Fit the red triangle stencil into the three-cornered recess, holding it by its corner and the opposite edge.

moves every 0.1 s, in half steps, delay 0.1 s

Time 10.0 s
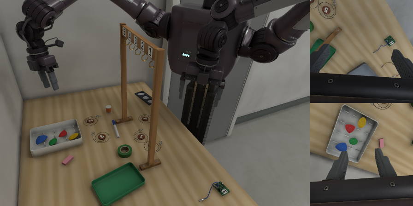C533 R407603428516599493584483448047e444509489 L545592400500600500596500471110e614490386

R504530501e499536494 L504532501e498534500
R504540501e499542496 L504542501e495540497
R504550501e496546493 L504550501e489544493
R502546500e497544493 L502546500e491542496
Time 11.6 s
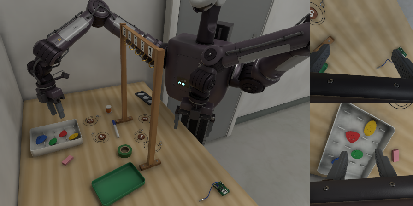C533 R407639428516599494584483448047e443545489 L545627400500600500596500471110e614525385

R503518503e503528497 L503518503e503530505
L503506503
hold
hold
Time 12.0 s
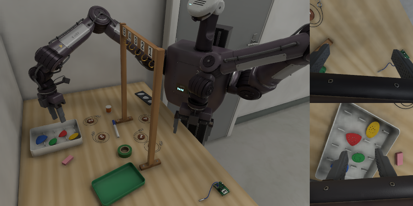C533 R407642428516599493584483448047e444548490 L545631400500600500596500471110e615529386

hold
hold
R502512500
R500526502
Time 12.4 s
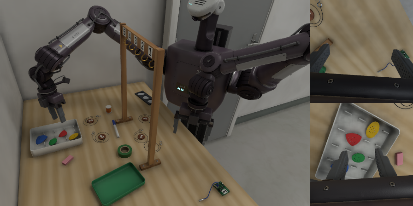C533 R407643428516599493584483448047e443548489 L545631400500600500596500471110e615529386

R499546506 L502500500
R496562507498500500500
R499560504
R500548502
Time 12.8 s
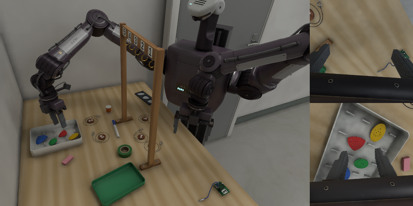C533 R406654429516598493584482448047e440554489 L545631400500600500596500471110e615529386

R501532502
R504518501
R504506501
hold
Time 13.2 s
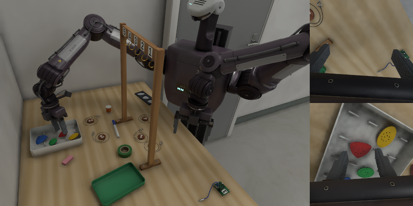C533 R406661429516598493584482448047e439557488 L545631400500600500596500471110e615529386

hold
R504502501500498502500
R505506503
R505510503
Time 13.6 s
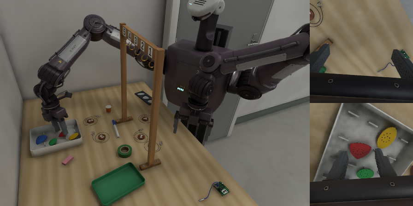C533 R406662429516599493584483449047e439557488 L545631400500600500596500471110e615529386

R505510503
R505508503
hold
R504500501
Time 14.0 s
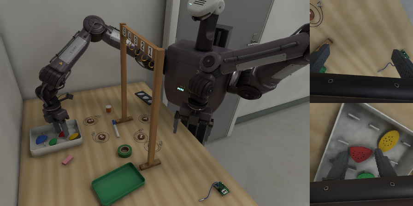C533 R407664429516599493584483449047e438558489 L545631400500600500596500471110e615529386

R502498500500500500497
R502498500
hold
hold
R504498501500500500497
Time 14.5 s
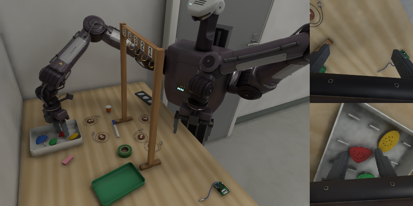C533 R407664429516598493584483449044e438558488 L545631400500600500596500471110e615529386

hold
R502498500500500500497
hold
R501498502500500502497
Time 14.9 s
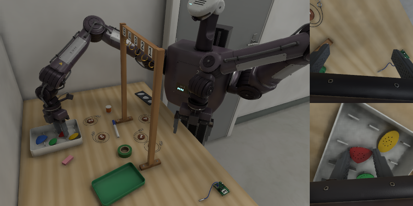C533 R407664429516598493584483449039e438558488 L545631400500600500596500471110e615529386

hold
R502498500500500500500
hold
hold
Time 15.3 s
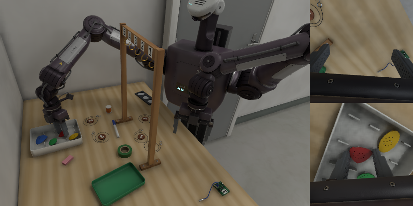C533 R407664429516599493584483449039e438558488 L545631400500600500596500471110e615529386

hold
R504492501
R503484503
R501472502
R502460500
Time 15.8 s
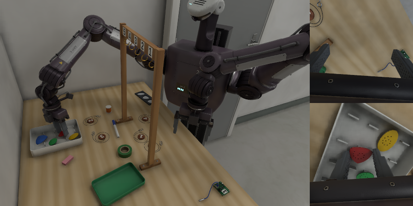C533 R407661430516599493584483449039e439556489 L545631400500600500596500471110e615529386

R504452499
R504450501
R501462502
R501476502
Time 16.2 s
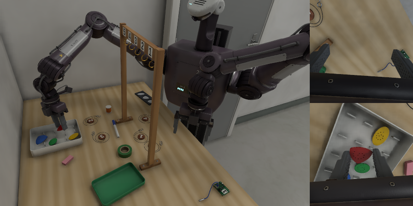C533 R407652429515599493584483449039e441552491 L545631400500600500596500471110e615529386

R502488500
hold
hold
hold
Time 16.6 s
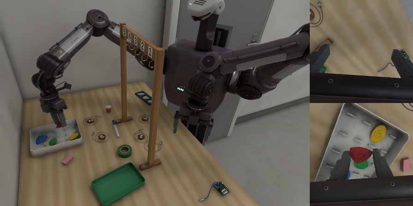C533 R407651429516599493584483449039e441552491 L545631400500600500596500471110e615529386

R503498505500496502500
R502496511500490502500
R498496518499482504500
R494496525498476508500
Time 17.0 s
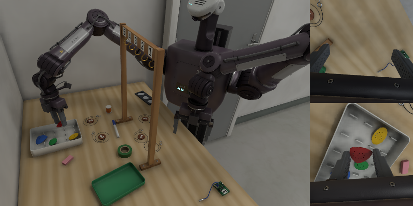C533 R406650431514599494588484456039e442551492 L545631400500600500596500471110e615529386

R491496529498472510500
R487494528500468510500
R484494525500466510500
R480496522500466510500
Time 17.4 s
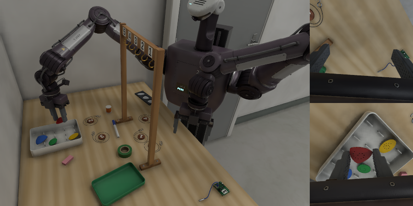C533 R403650437509600495597490478039e444548495 L545631400500600500596500471110e615529386

R477496519500468510500
R476494515498470510500
R477494509498472510500
R480496508498478508500
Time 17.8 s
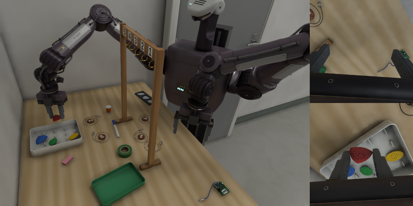C533 R398649440503600495600497502039e445547495 L545631400500600500596500471110e615529386

R486498505499486506500
R493498503501492504500
R500496502501496502500
R502496500500498500500
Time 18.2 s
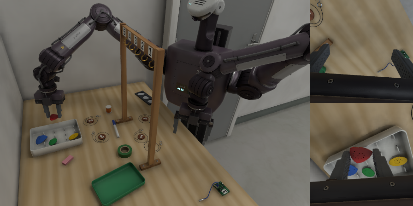C533 R395649441500600495600500510039e445546494 L545631400500600500596500471110e615529386

hold
hold
B499502498
B496508491
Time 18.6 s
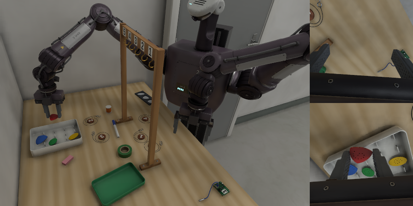C533 R395649441501600495600500510039e445546495 L545631400500600500596500470110e615529386

B491517481
B487526471
B483535462
B480542454
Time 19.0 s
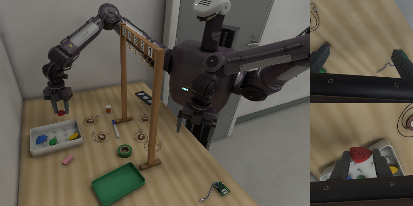C533 R407649457500600495600500499039e459546504 L552631401500600500592500461110e620529381

R504498501 B477548448
B475553442
B474558437
B473560434
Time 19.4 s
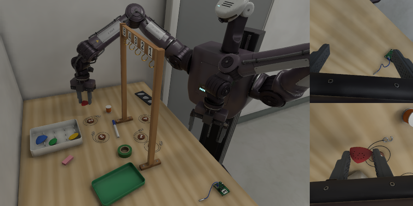C533 R433649483499600495598500481039e491546519 L565631401500600500583500445110e627529370

B472561433
B473560434
B474559436
B474556440
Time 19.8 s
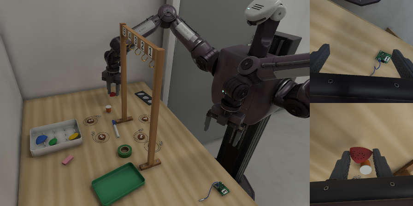C533 R462649503498600495593500464039e530546528 L578631399500600500572500431110e633529355

B476551444
B479545450
B482538458
B485530466
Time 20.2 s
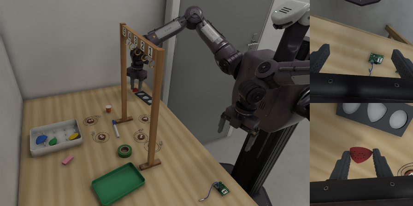C533 R490649516497600496587500450039e561546531 L588631395500600500561500421110e636529344

B489522475
B493514485
hold
hold
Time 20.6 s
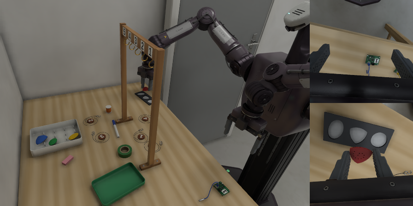C533 R499649519497600496584500446039e571546530 L591631393500600500556500417110e636529340

hold
hold
hold
hold
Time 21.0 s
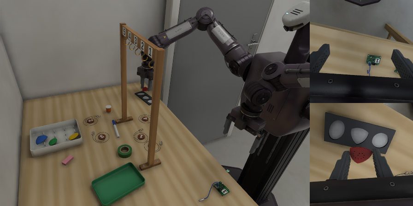C533 R499649519497600496584500446039e571546530 L591631394500600500557500418110e637529340

hold
hold
R502500500
R503508503
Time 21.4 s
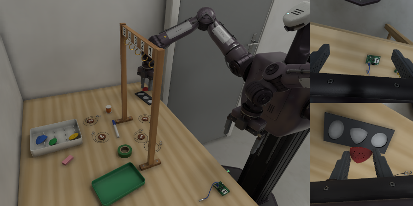C533 R499649519497600496584500446039e571546530 L591631394500600500557500418110e637529340

R507520506
R507536512
R507546514
R507544514
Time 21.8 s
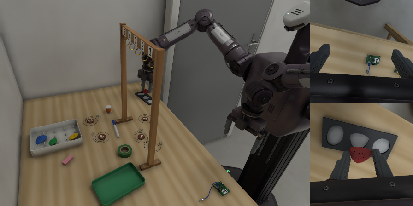C533 R500657522498600496584500446039e570550532 L591631394500600500557500418110e637529340

R506536508
R505524503
R502512500
hold
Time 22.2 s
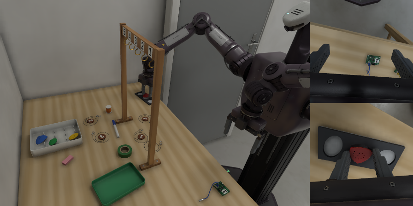C533 R500663523497600496584500446039e568553533 L591631394500600500557500418110e637529340

hold
R502498499
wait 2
R502500499
R503504497501500502500
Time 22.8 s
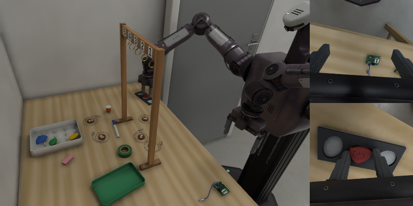C533 R500664523497600496584500446039e568553533 L591631394500600500557500418110e637529340

R503504497
R503502497500500500500
R501500496
R499500496
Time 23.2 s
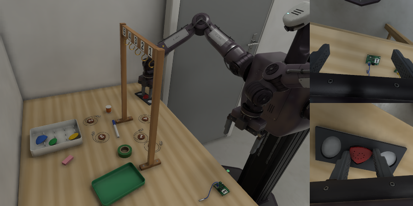C533 R500665522497600496584501446039e568554533 L591631394500600500557500418110e637529340

hold
R500498498500500500507
R502496499
hold
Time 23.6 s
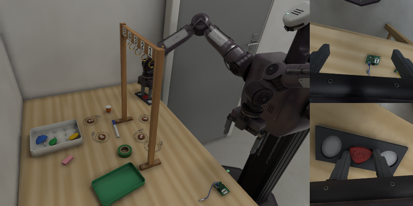C533 R500665522497600496584501446039e567554533 L591631394500600500557500418110e637529340

hold
hold
hold
hold
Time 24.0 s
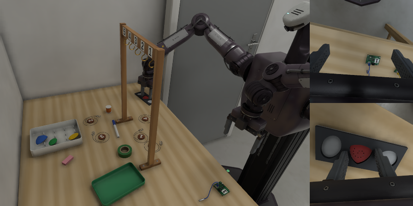C533 R500665522497600496584501446046e567554533 L591631394500600500557500418110e637529340

hold
R502488499500500500519
R502474499
R502452499
R502434500
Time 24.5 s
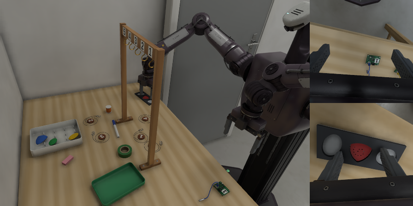C533 R500660522497600496584500446065e569551533 L591631394500600500557500418110e637529340

R502424500
R502422499
R502438499
R502462499
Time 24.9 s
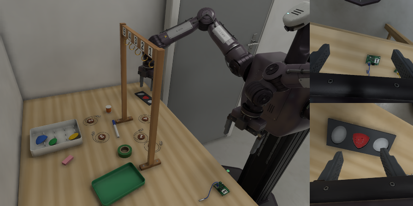C533 R500645522497600496584501446065e574545532 L591631394500600500557500418110e637529340

R502484500
R502494500
hold
hold
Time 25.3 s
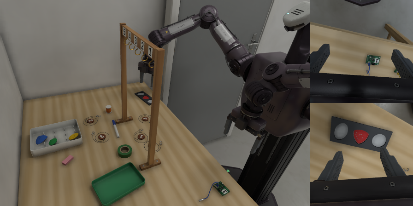C533 R500642522497600496584500446065e574544531 L591631394500600500557500418110e637529340

hold
hold
hold
hold
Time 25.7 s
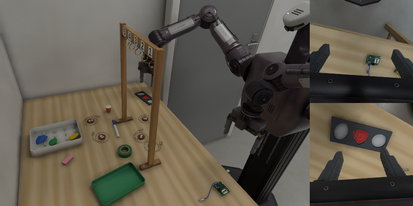C533 R500642522497600496584500446065e574544531 L591631394500600500557500418110e637529340

hold
hold
hold
hold
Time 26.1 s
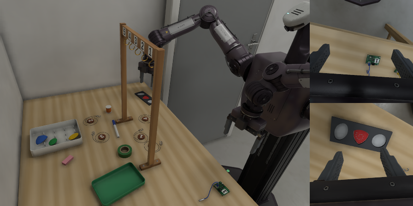C533 R500642522497600496584500446065e574544531 L591631394500600500557500418110e637529340

done
